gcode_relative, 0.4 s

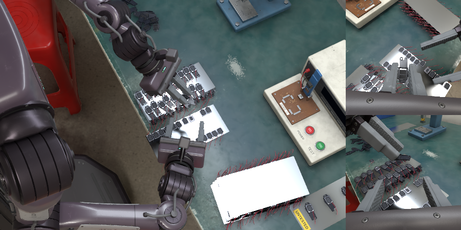R 426 -99 104, 54 75 -38, 81 -58 2, 66. L 454 -37 133, 42 -57 -71, -80 -60 1, 17. Camera 124 -583 1437, 20 36 -91, 89 -46 1

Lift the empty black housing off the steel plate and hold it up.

T1 G91 G1 X13.2 Y32.9 Z22.6 A9.1 B-5.1 C-6.5 S65.7
T2 G91 G1 X4.4 Y9.6 Z11.2 A1.1 B0.5 C9.5 S14.2
